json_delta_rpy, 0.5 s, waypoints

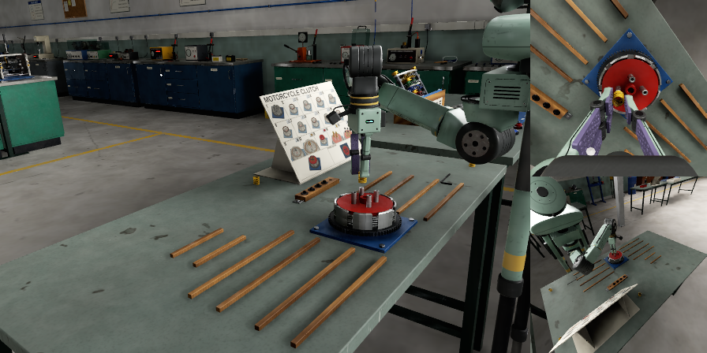R 422 286 143, 0 0 -100, -71 70 0, 18. Base. Camera -47 1216 468, 60 -73 -31, -78 -63 -4

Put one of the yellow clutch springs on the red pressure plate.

{"arm": {"position": {"x": 0.0, "y": 0.0, "z": -31.9}, "rotation": {"roll": 0.0, "pitch": 0.0, "yaw": -0.1}, "grip": 0.08}, "base": {"forward": 0.1, "left": 0.0, "turn_left": 0.0}}
